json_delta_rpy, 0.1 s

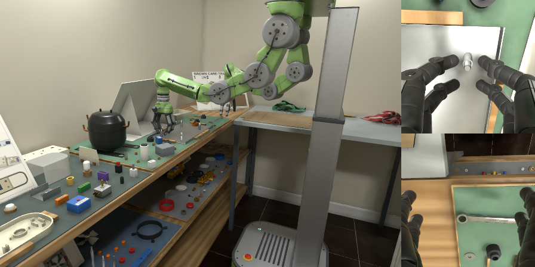R 442 -326 882, 0 0 -100, 0 100 0, 126, tips 18 -74 147, 18 74 147, -18 74 147, -18 -74 147. L 604 165 859, 0 2 -100, 100 0 0, 23, tips 18 19 147, 18 -20 147, -18 -19 147, -18 19 147. Base. Camera -93 1272 1248, 39 -87 -29, -91 -42 2

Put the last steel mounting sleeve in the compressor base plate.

{"left": {"position": {"x": -2.5, "y": 3.1, "z": 12.0}, "rotation": {"roll": 0.2, "pitch": 0.0, "yaw": 0.5}, "grip": 0.20}}
